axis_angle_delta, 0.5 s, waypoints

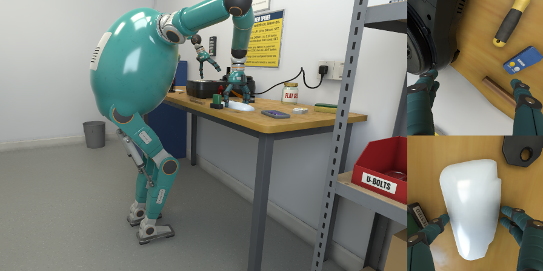R 328 -346 768, 1 0 -100, 100 5 1, 93, tips 0 -56 145, 12 55 146, -12 54 146. L 545 256 884, 37 -22 -90, -38 85 -36, 126, tips 0 75 146, 12 -74 147, -12 -74 147. Base. Camera -420 -1333 936, 49 83 -26, 87 -50 3

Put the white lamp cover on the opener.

right position: 0.3 0.8 5.5; rotation: 0.29 0.15 -0.95 11.1; gripper: 6.9; thumb: 0.0 1.2 -0.1; index: 0.0 -1.4 -0.4; middle: 0.0 -1.3 -0.4
left position: -1.0 -0.3 0.5; rotation: -0.40 0.32 0.86 19.8; gripper: 10.6; thumb: 0.0 -1.3 0.0; index: 0.0 1.4 0.0; middle: 0.0 1.4 0.0
